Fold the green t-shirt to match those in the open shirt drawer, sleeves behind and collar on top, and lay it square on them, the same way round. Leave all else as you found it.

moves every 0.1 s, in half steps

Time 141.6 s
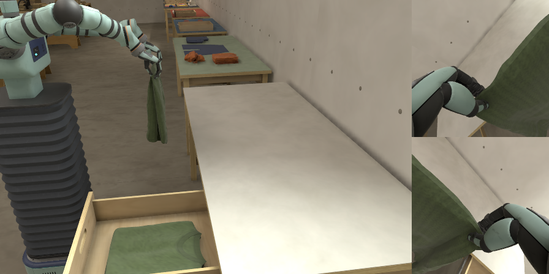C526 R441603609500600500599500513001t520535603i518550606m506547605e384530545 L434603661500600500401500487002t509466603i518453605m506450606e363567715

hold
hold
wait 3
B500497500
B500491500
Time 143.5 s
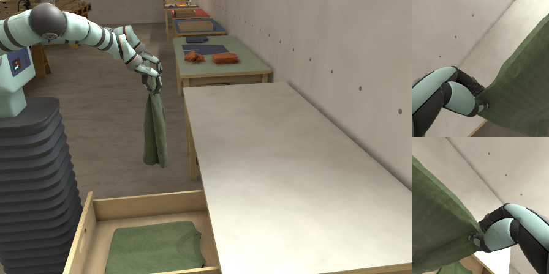C526 R448603550500600500599500513001t520535603i518550606m506547605e392530486 L442603602500600500401500487002t509466603i518453605m506450606e370567656

B500430500
B500429500
B500429500
B500431501
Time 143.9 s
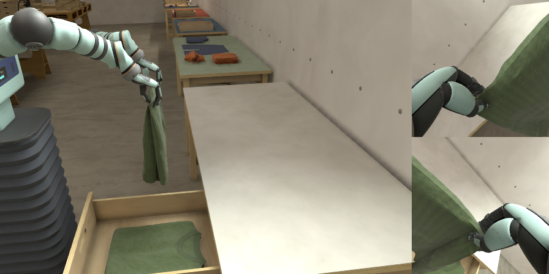C526 R452603519500600500599500513001t520535603i518550606m506547605e396530455 L446603571500600500401500487002t509466603i518453605m506450606e374567625

B500433501
B500435500
B500438500
B500442500
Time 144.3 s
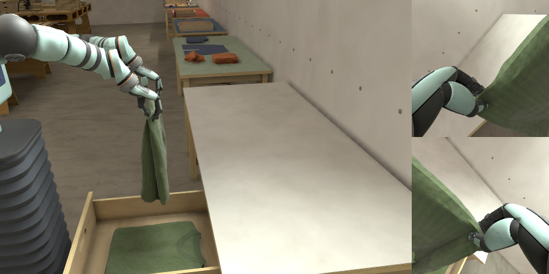C526 R456603489500600500599500513001t520535603i518550606m506547605e400530426 L450603541500600500401500487002t509466603i518453605m506450606e378567596

B500447500
B500452500
B500458500
B500463500
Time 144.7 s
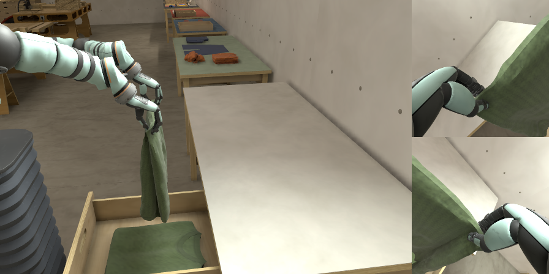C526 R459603470500600500599500513001t520535603i518550606m506547605e403530404 L452603522500600501401500487002t509466603i518453605m506450606e381567575

B500469500
B500476500
B500483500
B500490500
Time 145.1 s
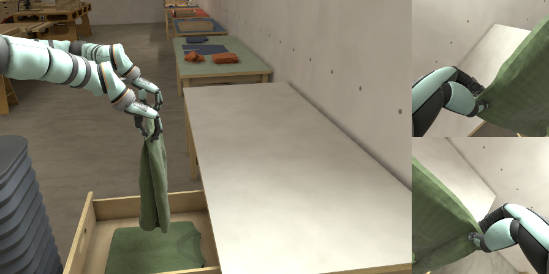C526 R460603456500600500599500513001t520535603i518550606m506547605e404530393 L454603508500600501401500487002t509466603i518453605m506450606e382567564

hold
hold
hold
hold
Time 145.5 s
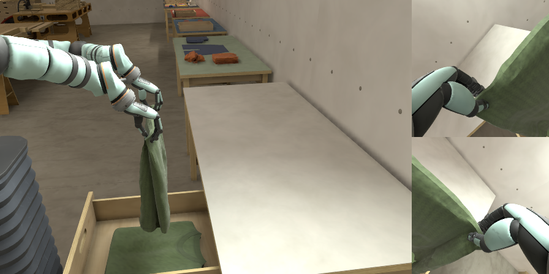C526 R460603457500600500599500513001t520535603i518550606m506547605e404530392 L454603509500600500401500487002t509466603i518453605m506450606e382567563

hold
hold
hold
hold
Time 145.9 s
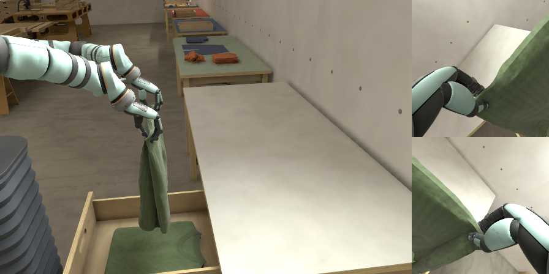C526 R460603456500600500599500513001t520535603i518550606m506547605e404530392 L454603508500600500401500487002t509466603i518453605m506450606e382567563

hold
hold
hold
hold
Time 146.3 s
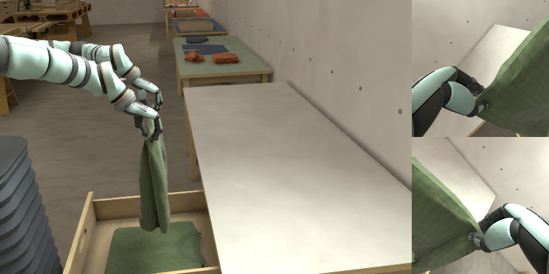C526 R460603456500600500599500513001t520535603i518550606m506547605e404530392 L454603509500600500401500487002t509466603i518453605m506450606e382567563

hold
hold
hold
hold
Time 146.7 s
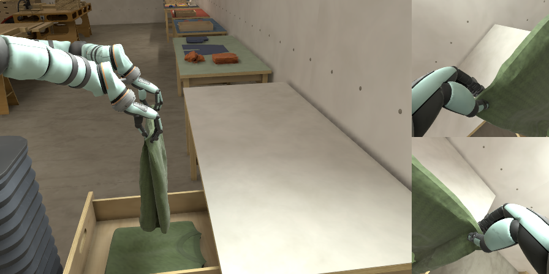C526 R460603456500600500599500513001t520535603i518550606m506547605e404530392 L454603508500600500401500487002t509466603i518453605m506450606e382567563

hold
hold
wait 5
R497502500e503514500 L497502500
R497514500e505536491 L497514500e503520497
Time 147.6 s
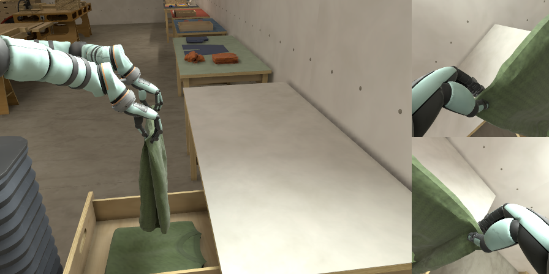C526 R460604457500600500599500513001t520535603i518550606m506547605e405530392 L454604508500600500401500487002t509466603i518453605m506450606e382568563

R497528497e508558488 L497528500e503538497
R497540497e508570488 L498538499e503548497
R498550499e509574489 L498548499e503554497
R498540499e506562492 L497540500e503546500
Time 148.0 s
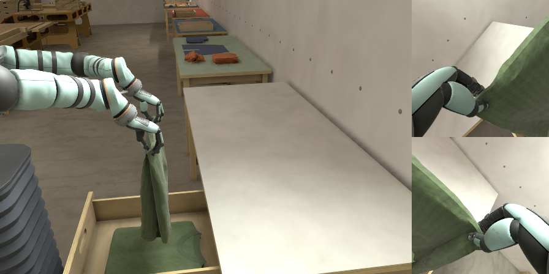C526 R460615456499600500599501513001t520535603i518550606m506547605e406545389 L454615508500600500401500487002t509466603i518453605m506450606e382578562

R497536500500500500500e505556494 L497536500e504542501
R497538500e507560495 L497538500e506546500
R497536500e506558492 L497538500e506546500
R498534499e505554494 L497534500e504542501
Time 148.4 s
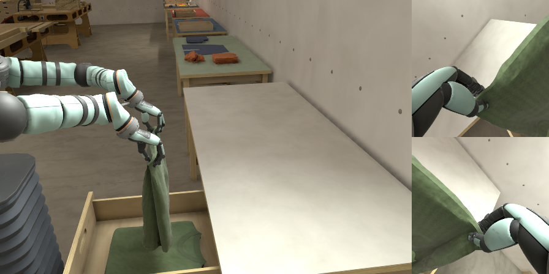C526 R460624457499600500599501513001t520535603i518550606m506547605e407557388 L454624508500600500401500487002t509466603i518453605m506450606e383588563

R498532499e507552495 L497530500e504540501
R497532497e507550495 L497530500e506540502
R496534499e508556494 L496534499e507542501
R497532500e508558494 L496532499e507542501
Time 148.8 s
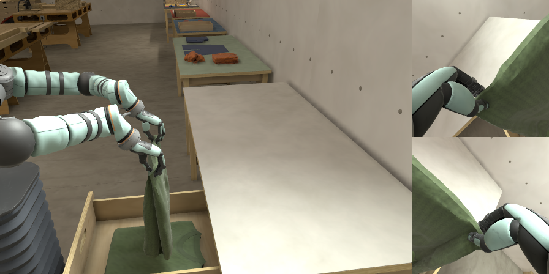C526 R460632456499600500599501513001t520535603i518550606m506547605e409569386 L454632508500600500401500487002t509466603i518453605m506450606e384597564

R497522500e506552492 L497522500e509534502
R496508499e506540492 Le507520504
hold
hold
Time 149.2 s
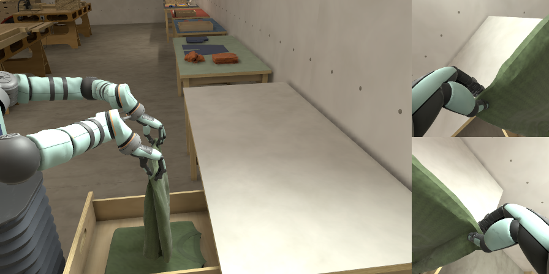C526 R461634456500600500599500513001t520535603i518550606m506547605e410577384 L454634508500600500401500487002t509466603i518453605m506450606e386601565

hold
hold
hold
hold
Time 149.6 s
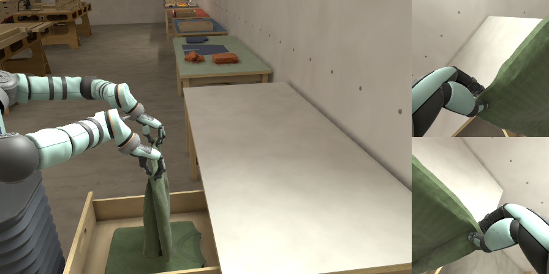C526 R460634456499600500599501513001t520535603i518550606m506547605e410576384 L454634508500600500401500487002t509466603i518453605m506450606e385601564

hold
hold
hold
hold
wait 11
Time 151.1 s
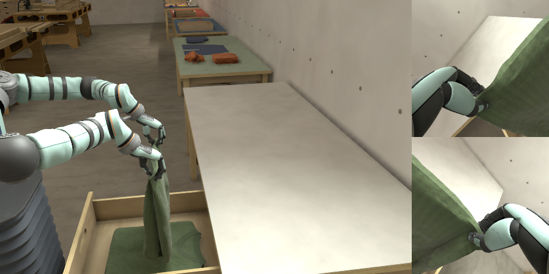C526 R460635456499600500599501513001t520535603i518550606m506547605e410576385 L454635508500600500401500487002t509466603i518453605m506450606e385601564

R500496500 Lm498516492
R503496500501500498500 L502496501
R506498500501500496500 L506498502500500497500
R510498501 L509498502501500496500
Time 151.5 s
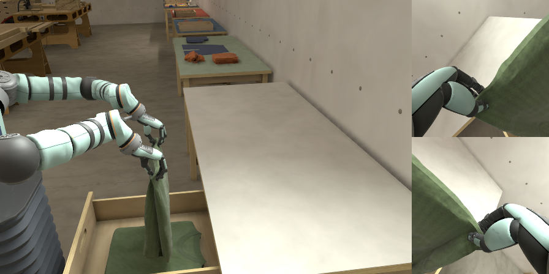C526 R462635457501600500599499513001t520535603i518550606m506547605e410577385 L455635509501600500401501487002t508466603i518452605m500451606e385601564

R514498502501500496500 L513498503501500496500t509466479
R516498503500500494500 L516498503500500494500
R519498503501500493500 L517498504501500493500
R520498504501500493500 L519498506501500493500
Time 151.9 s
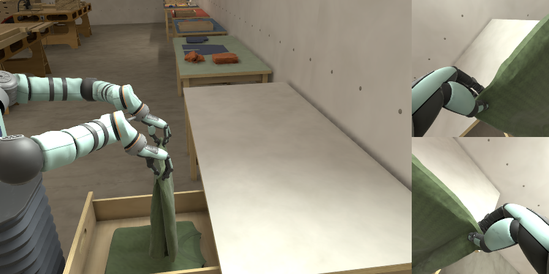C526 R466635457505600500599495513001t520535603i518550606m506547605e411578386 L460635509505600501401505487002t508466603i518452605m500451606e386602563

R523498504501500493500 L525498505501500493500
R526498504502500491500 L525498505502500491500
R529498503502500491500 L526498506502500491500
R527498505502500491500 L529500506501500490500
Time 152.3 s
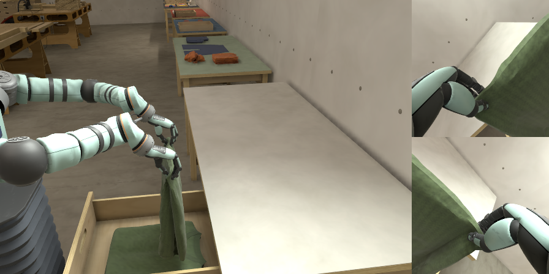C526 R473635459510599501599490513000t520535603i518550606m506547605e411580388 L466635511511599502401511487002t508466603i518452605m500451606e387603561

R529498506502500491500 L529498506501500490500
R530498505501500490500 L529498506502498491500
R530498505502500488500 L529498506502498491500
R530498505503500490500 L529498506501500490500
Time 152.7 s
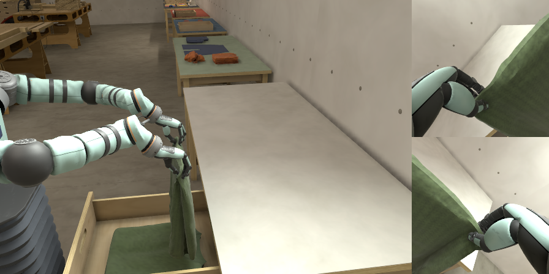C526 R481636460517598502598483513000t520536603i518550606m506547605e412583391 L474636512517599503402517487002t508466603i518452605m500451606e388604559

R530498505502500491500 L529498506501500490500
R529498503501500490500 L527498505501500490500
R527498505501500490500 L527498505501500490500
R525498505502500491500 L525498505502500491500
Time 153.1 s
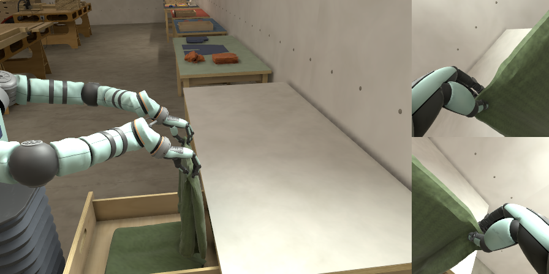C526 R488636461523597503596477513000t520536603i518550606m506547605e413586395 L481636513523597503404523487002t508466603i518452606m500451606e389605556

R523498504502500491500 L523498504502500491500
R521498502501500493500 L522498505501500493500
R520498501501500493500 L519498506501500493500
R519496503501500493500 L516496503501500493500
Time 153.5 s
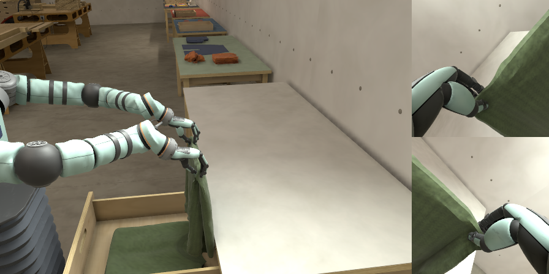C526 R493637462528596504595472513000t520536603i518551606m506547605e413588398 L486637514528596504405528487002t508466603i518452606m500451606e390605554

R513496503 L513496503500500494500
R510496501501500496500 L510498503
R504498501 L506498502500500497500
R503498500 L503496500
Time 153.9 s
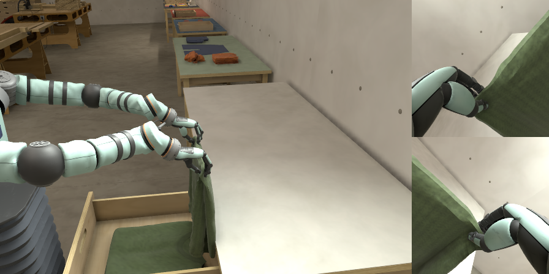C526 R496637463530595504594470513000t520536603i518551606m506547605e414589400 L489637515530595504405530487002t508466603i518452606m500450606e391605552

hold
L497496500501500498500
hold
hold
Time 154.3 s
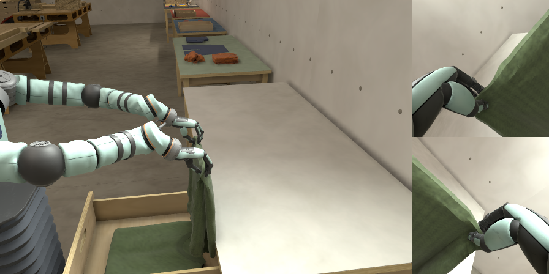C526 R496637463530595504594470513000t520536603i518551606m506547605e414589400 L489637515530595504406531488002t508466603i518452606m500450606e391605552

hold
hold
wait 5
R496504499 L494504500
R494512498 L493512499
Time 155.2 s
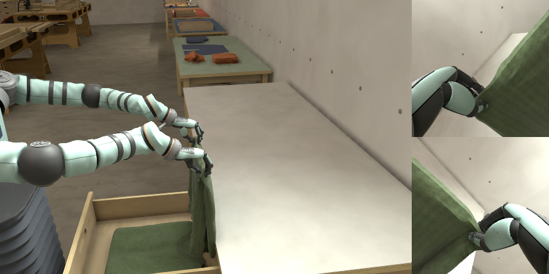C526 R496637463530595504594470513000t520536603i518551606m506547605e414589400 L489637515530595504406531488002t508466603i518452606m500450606e391605552

R491518498 L491518498
R488518498501500498500e502508504 L488520498
R486516498 L486516498
R483512496 L483512499
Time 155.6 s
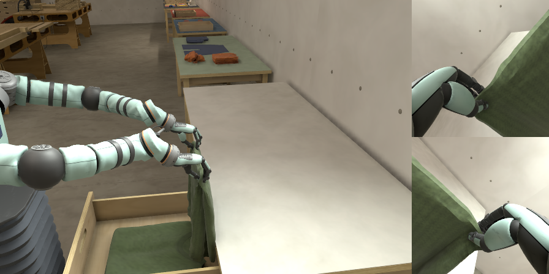C526 R495642462531595505594469513000t520536603i518551606m506547605e413591399 L487642514530595504406531488002t508466603i518452606m500450606e390608553

R483510496 L482510500
R481510497 L481510497
R481512497 L481512497
R480512496 L479514498
